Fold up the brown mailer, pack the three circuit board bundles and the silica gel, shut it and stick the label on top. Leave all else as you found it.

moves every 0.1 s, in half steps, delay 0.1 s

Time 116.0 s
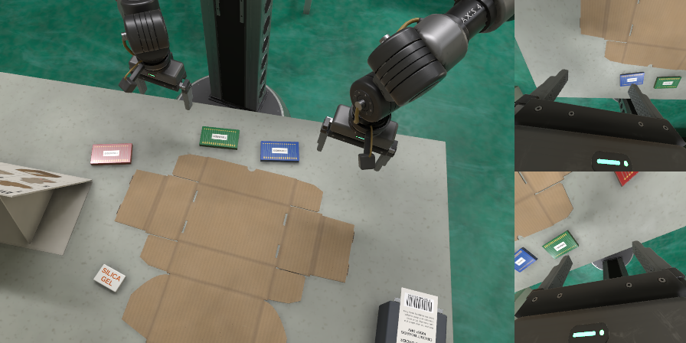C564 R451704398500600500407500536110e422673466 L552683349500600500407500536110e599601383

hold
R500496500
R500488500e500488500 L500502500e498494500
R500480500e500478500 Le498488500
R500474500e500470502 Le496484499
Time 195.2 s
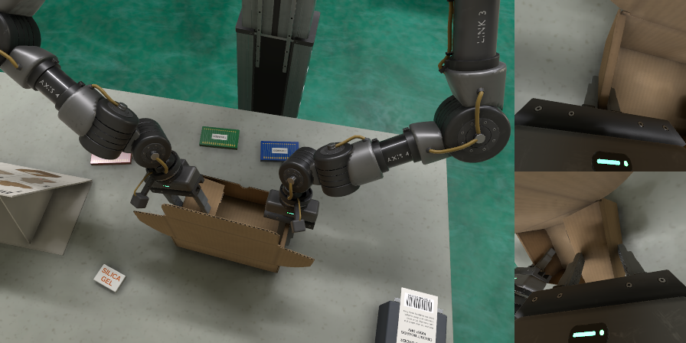C564 R471719333526593475409532524062e400632373 L522732318490590458403501525009e594645344

R501522498506502532500
R500526498502502533500
R500528498499500531500
R499528496499500529482
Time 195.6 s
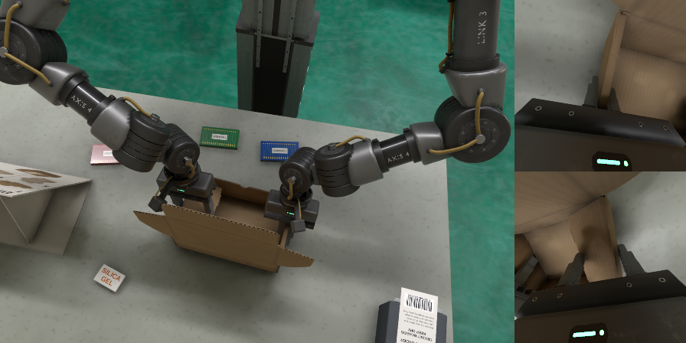C564 R472722333507597477404513526062e410633368 L522732318490590458403501525009e594645344

R494528493494500520500e538508489
R490526492490500511464
R486518493484502504500
R491516496482500502490
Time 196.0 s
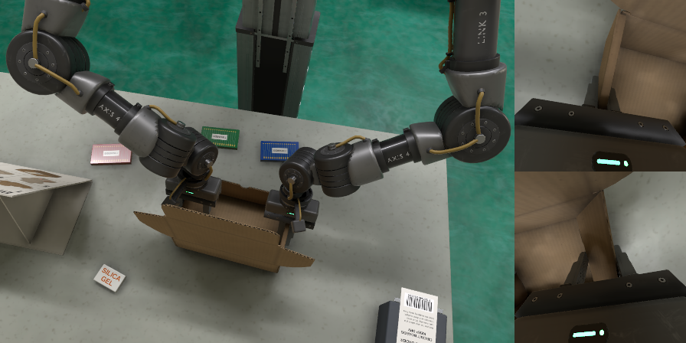C564 R469727332491596473403499526040e418635365 L522732318490590458403501525009e594645344

R494512499483500504490
R488508501484502504490
R483506498484502504478
R485506495486500503500
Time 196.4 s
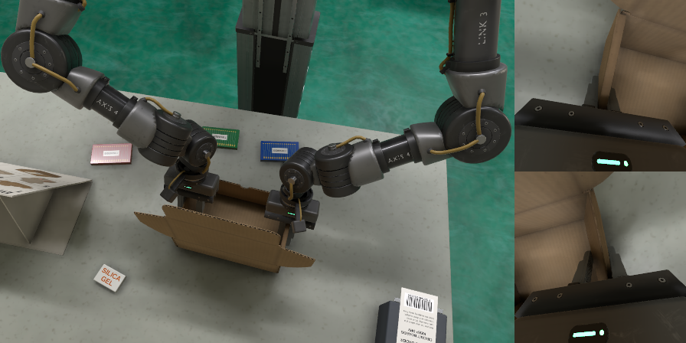C564 R467728332489591461403500526024e414636368 L523732318490590458403501525009e594645344

R494506493492500502500
hold
hold
R496506493500502502497
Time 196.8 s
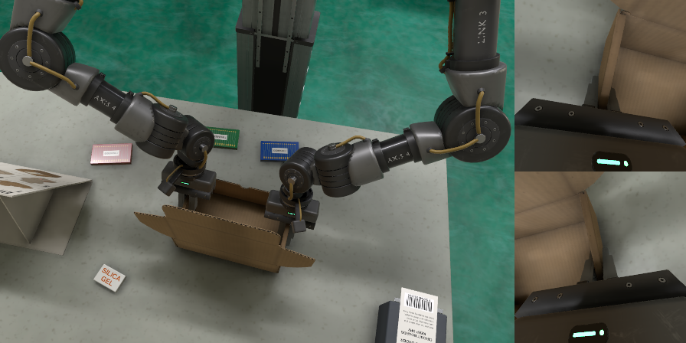C564 R466729333489588455403500525010e413635368 L523732318490590458403501525009e594645344

hold
hold
R499514494
R499522494
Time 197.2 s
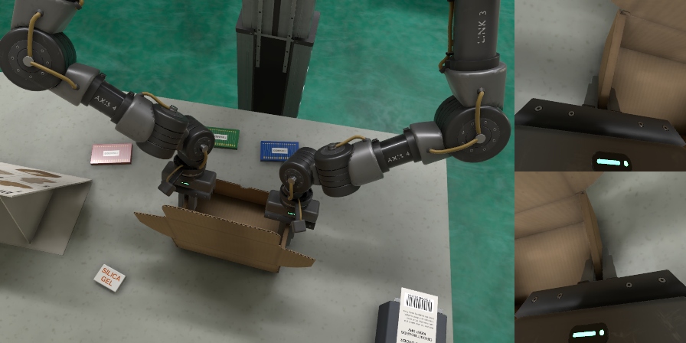C564 R465729333488588455403500525009e413636368 L523732318490590457403501525009e594645344

R497520495500502500500
R497514495
R497518495
R497526495
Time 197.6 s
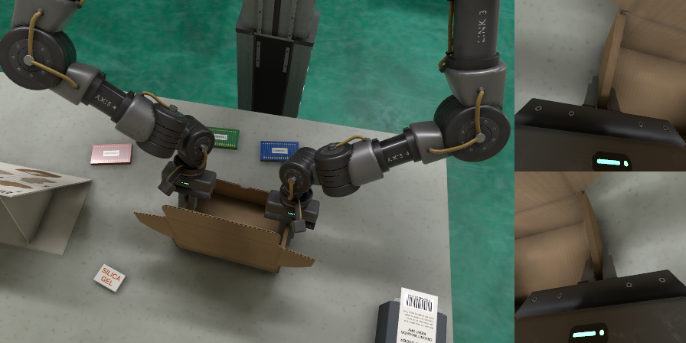C564 R465729333488588454403500525009e413636369 L523732318490590458403501525009e594645344

R499534494e517502494
R499540494
R499540494
R499540494
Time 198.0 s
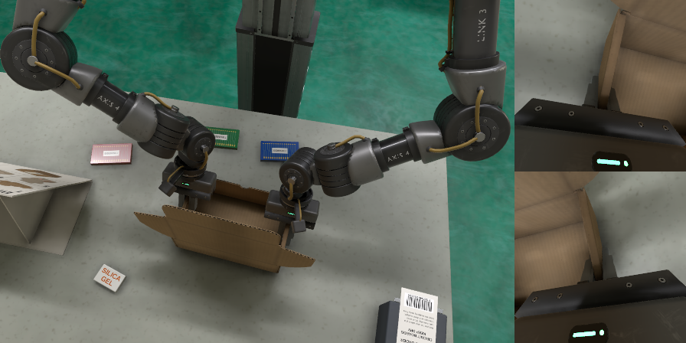C564 R465730332488588453403500525009e414635368 L522732318490590458403501525009e594645344

R499540494
R499538494502502500503
R499536494502502500497
hold
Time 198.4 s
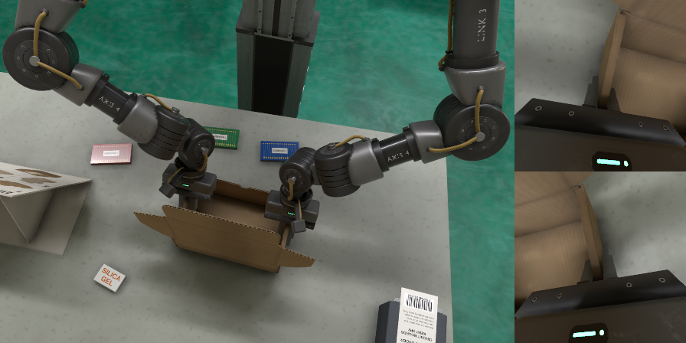C564 R465731332488588455403500525011e415636368 L522732318490590458403501525009e594645344

R496530493498502500496
hold
hold
R498510490494500501519 L499510496495500503519
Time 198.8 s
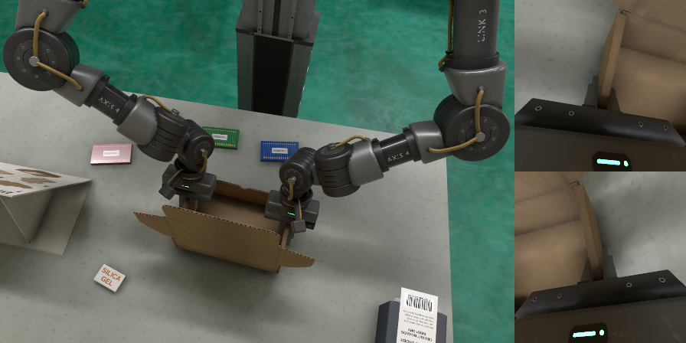C564 R465732333488589457403500525009e415636368 L522732318490590458403501525009e594645344

R500496490 L499502494493500504500
R499494488494500501500 L499500494
R501492494498500499500 L499494496495500505500
R503462503508500484500e463474499 L499466502511502512500e526486496
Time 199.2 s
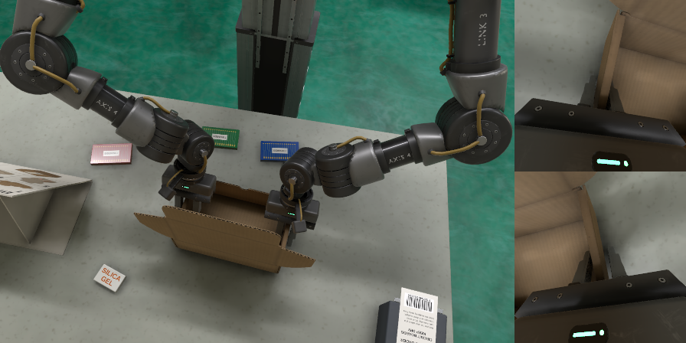C564 R465731331489589456403500525028e414636368 L522732318489590457403500524024e595645344

R502428510519498467500e427454503 L499428504530504522500e544478494
R498412511524496453500 L503410505542506531500e556464486
R495416514523494449500 L511416510545506532500
R502440524514494464500 L507438529528506522500
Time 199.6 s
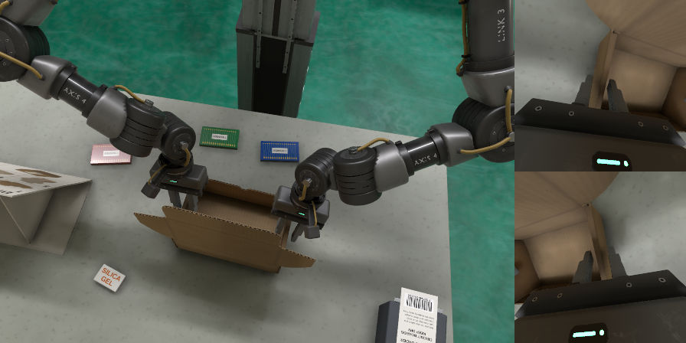C564 R465716333513594468405522524028e395625371 L523717319472594479406477525028e607638342

R511468536505494486500 L500464553510510506540
R520480551499476502500 L496476577497532497540
R522482558496452507540 L497482589491556490540
R521486563494440510540e498486492 L496488594489566488540
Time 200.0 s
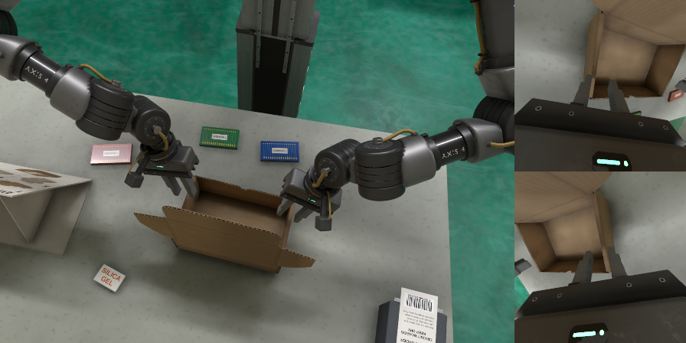C564 R467709341524593474406529517028e391623373 L523709329466593489410471534038e609637342

R520492565495434512540e505486486 L494494594487570489532
R520496565495434512540e512492483 L493498592487570489500
R522498567495434512527 L496504594488568486500
R522500565493434514500 L498512593488568486500e436508482
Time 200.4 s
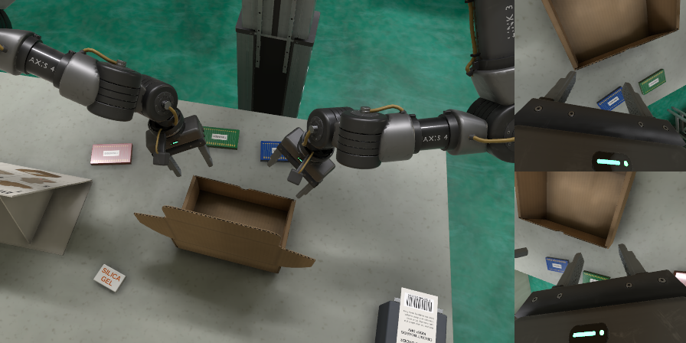C564 R472706357528595483409520464078e393621370 L522707352471596497442485580084e601639340

R520504565493434514500 L497520589487568489500e430504484
R517508564495434512500 L497534583487568489500e425508489
R519514563495434512500 L498544577489564488500e427514497
R519520561495434512500 L498542562494542491500e450520514
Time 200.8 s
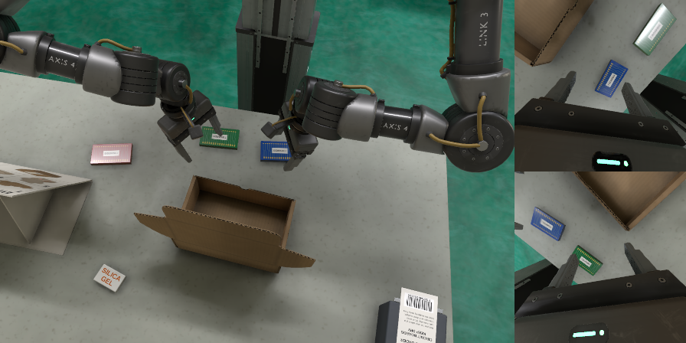C564 R476707369526596490432510427084e398621366 L521712369478598500482496598084e589640337

R518526559495434514500 L499536548497518497500e477524526
R516532556495438514500 L500520527500504498500
R517538552495442512500 L502508510
R512536540496464507500
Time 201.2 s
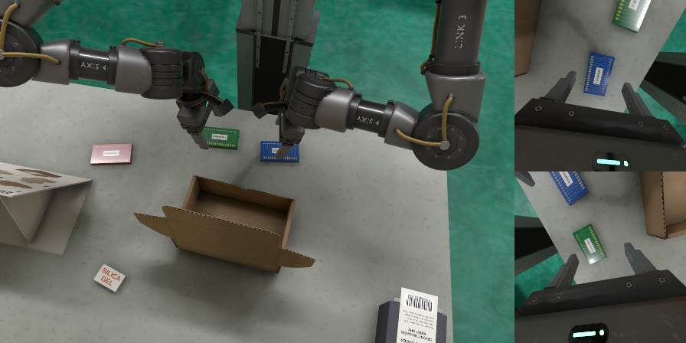C564 R479712382520598497474502403084e408626363 L520719379483599500502500600084e582644340

R507528529499488502500 L498500500
R504514518
R501504506
hold
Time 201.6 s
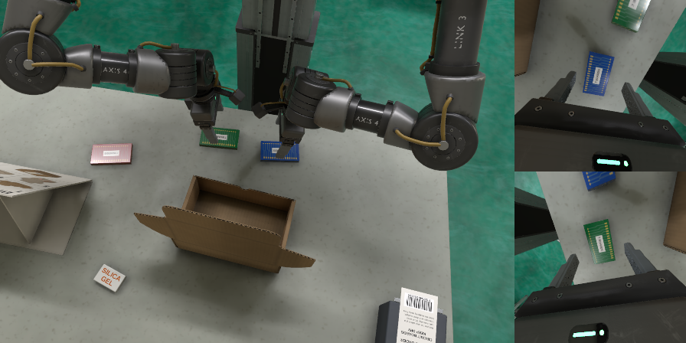C564 R481718389517599498490500400084e413631365 L520719379483599501502500600084e582644341

hold
hold
hold
R499500502 L503500503
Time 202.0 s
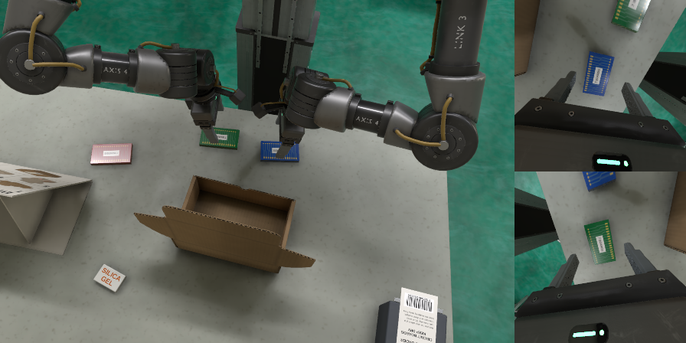C564 R482718388517599498490500401084e413631365 L520719379483599501501500600084e582644341

hold
R500500502
hold
hold
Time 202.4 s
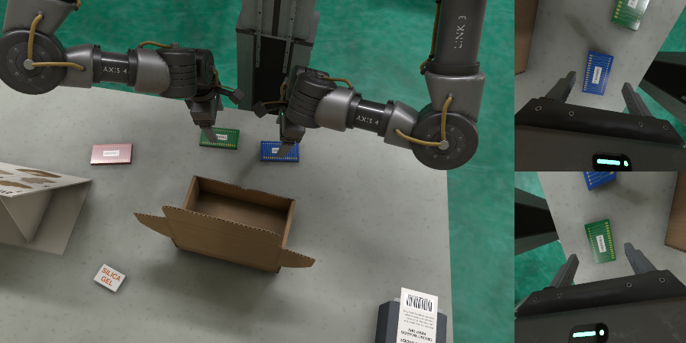C564 R481718389517599498490500401084e413632365 L521719380483599501501500600084e582644341

R502542501e498518517
R502582501e498536533
R500576502
R500550500500500500461
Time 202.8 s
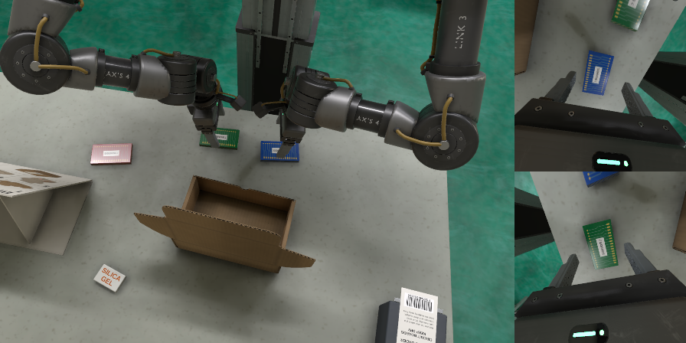C564 R482727389517599498490500401084e413635368 L521719380483599501501500600084e582645341

R500526500
hold
hold
hold
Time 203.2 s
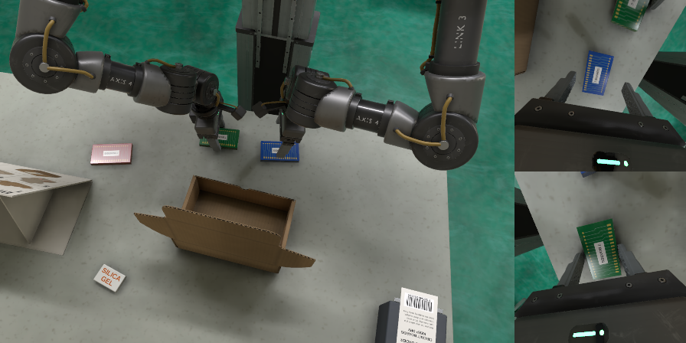C564 R482734389517599499490500401056e413639371 L521719380483599501501500600084e582645341

hold
R498494500
R500464500
R501430498
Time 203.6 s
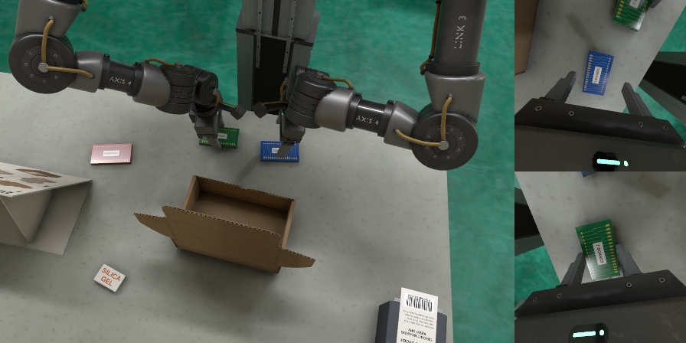C564 R482731389517599498490500401055e413637370 L521719380483599501501500600084e582645341

R502402491500504500500e507454453
R505394478500506500500e522440437
R514414445500508500500e528434436
R520440411500508502500
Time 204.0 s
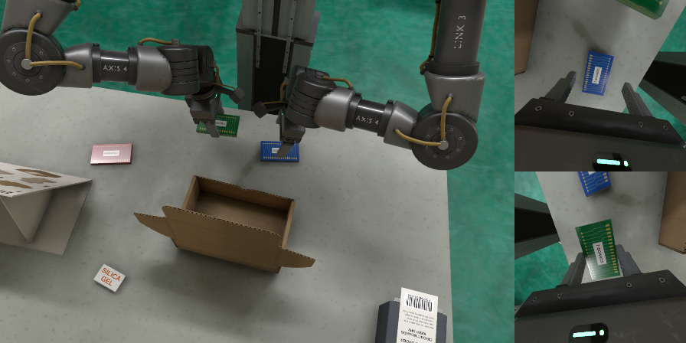C564 R483712386518598497487500401055e414629363 L521719380483599501501500600084e582645341

R523468392500508502500
R525488383500508500500
R525498381500506498500
R525498383498506499500e525470475
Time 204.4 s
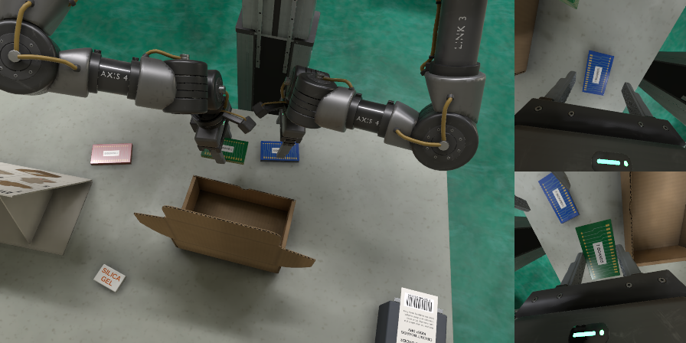C564 R489707359517599497481500402055e420617352 L521719380483599501501500600084e582645341

R525498383498508500500
R526498385498508500500
R522498404
R515498426500502500500
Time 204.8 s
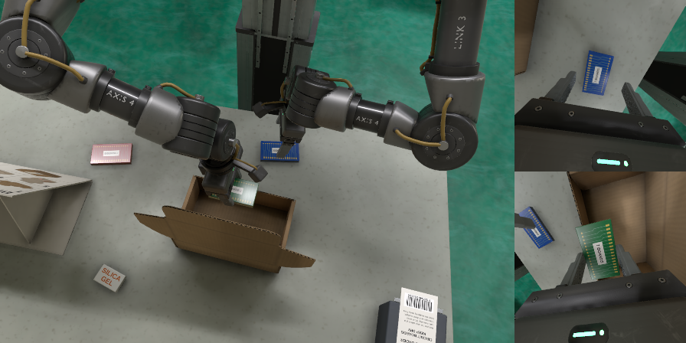C564 R494707337516599496476500403055e426613348 L521719380483599501501500600084e582645341

R507498459
R501498487
hold
hold
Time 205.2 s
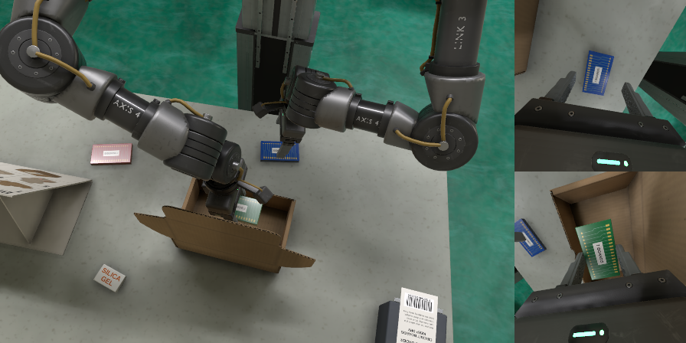C564 R495706330517599496475500403055e430611347 L521719380483599501501500600084e582645341

hold
hold
R500544500
R500590498e524550521
R500608498e533558525
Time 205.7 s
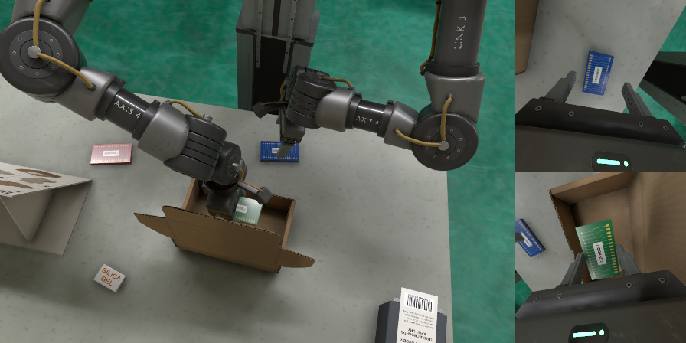C564 R495710330516599496476500403055e431614348 L521719380483599501501500600084e582645341

R500600498e535556527 L500506500500500500497
R500574500e526542523 L501538494
R500542500498500500514e518524514 L503572487500500502500
R500518500498500500513e506508507 L503570487499500502500
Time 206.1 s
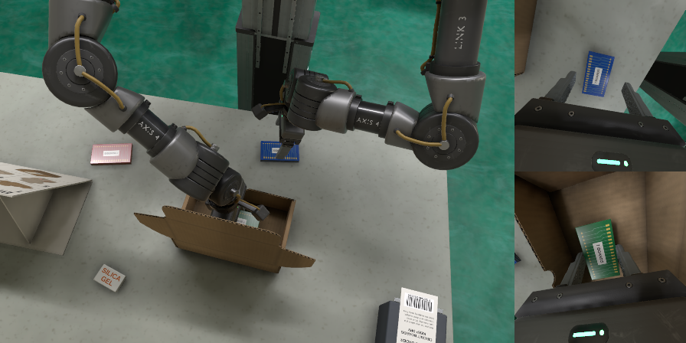C564 R495732329516599496475500403055e439626353 L521725379483599501501499600081e586646344

L502548493499500502461
L501524498
L500508500
hold
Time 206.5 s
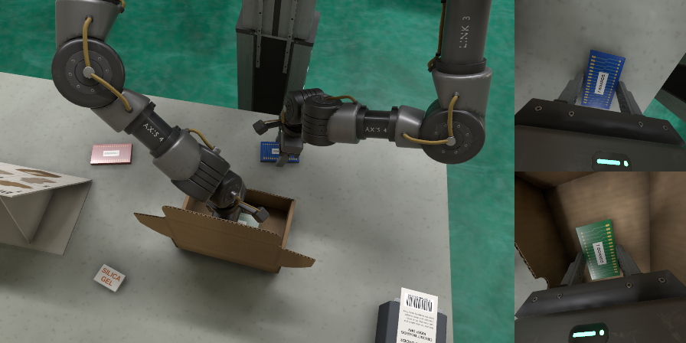C564 R495733329516599496476500403055e439626354 L521734378483598501502500600056e589648346

hold
hold
R500496500
R500476500
R500452500 L498496500
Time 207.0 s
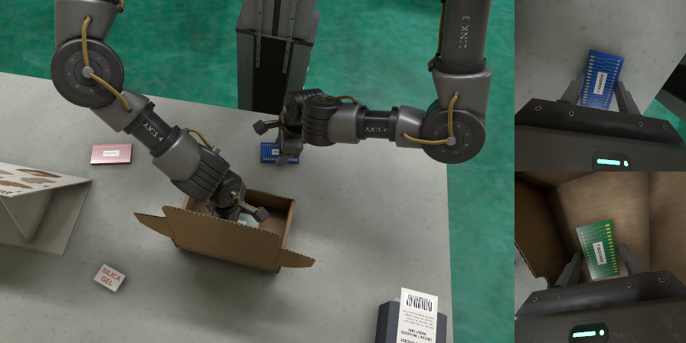C564 R495732329516599496475500403068e438625353 L521734378483598500502500600055e589648346

R500430500 L498468500
R495418503 L498434500
R475412516500494500500e446444480 L497406497500506500500e468474462
R448418531502488500516e423442490 L491398488500510500500e437450435
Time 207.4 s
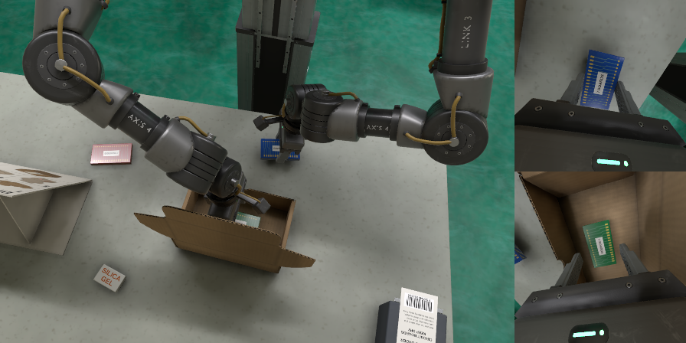C564 R495719329516599495475499403068e433619350 L521727378482598500501500600055e589646344

R419446546502486500500e405458508 L476412459500512498500e419418412
R399478557502486500500e394476528 L460434429499512496500e423398410
R390496564502484500500e390486541 L452462411501512498500e455412435
R390500564500484500500e393486550 L448486403502512500500e482442461
